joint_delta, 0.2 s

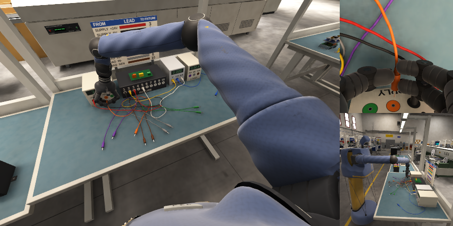R joints 95 6 -103 80 -64 10 66, 828 211 49, 3 26 -97, -17 95 25, 3, tips 0 -14 159, 15 9 160, -15 13 161. Torso joints 677. Base. Head -15 48. Camera 134 -23 640, 64 -17 -75, -26 -97 0

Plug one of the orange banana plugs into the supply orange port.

R500492498475500508485497t500518488i500486491m500483490 B500500500
